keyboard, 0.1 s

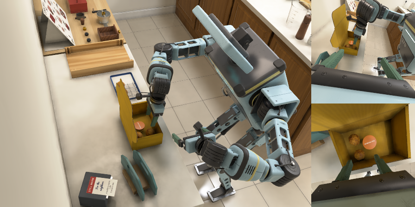R 51 1170 1022, -16 98 -6, -31 1 95, 65. L 194 997 802, -30 50 81, 94 1 34, 110. Base. Camera 1283, 5 72 69, 100 -6 0

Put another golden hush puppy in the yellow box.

R> a11 r2 w19 e3 z6
